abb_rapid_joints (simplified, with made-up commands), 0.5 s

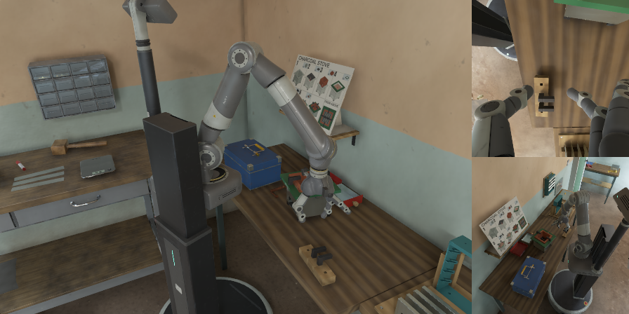R joints 46 19 -23 123 -2 49 -62, 228 -386 157, -2 4 -100, 90 -44 -4, 65, tips 0 -45 176, 30 122 159, 0 43 178, -30 125 157. Torso joints 793. Base. Camera -662 -985 931, 59 67 -45, 73 -68 -5
MoveAbsJ [45.5,19.0,-23.1,123.5,-2.3,48.7,-62.4], v10, fine, tool0;
g_MoveTo 64.9;
Set_thumb [0.0,-45.1,175.7];
Set_index [30.3,122.0,159.5];
Set_middle [0.0,43.0,178.3];
Set_ring [-30.3,124.6,157.1];
Set_torso [793.0];
Set_base [0.0,0.0,0.0];

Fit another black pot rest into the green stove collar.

MoveAbsJ [54.2,29.7,-21.9,116.8,1.6,44.2,-71.0], v200, fine, tool0;
g_MoveTo 65.8;
Set_thumb [0.0,-46.0,175.8];
Set_index [30.3,126.1,155.4];
Set_middle [0.0,43.4,178.4];
Set_ring [-30.3,123.8,157.5];
